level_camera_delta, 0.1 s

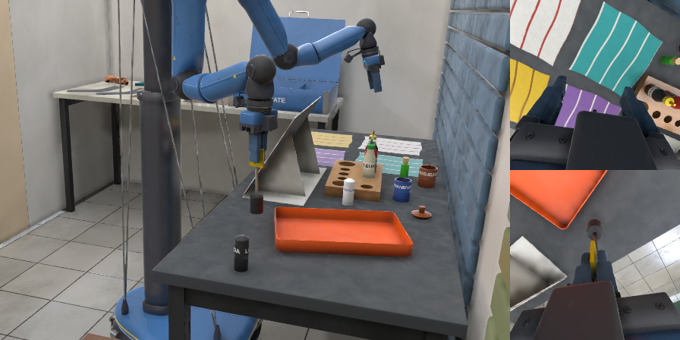R 20 377 1354, 0 100 0, -66 -1 -75, 10. L 473 285 2081, 26 97 -1, -2 0 -100, 79. Base. Camera 568, 1 29 96, 100 -4 0

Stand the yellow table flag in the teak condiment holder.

R540485496496506495497 L501500500 B500500500
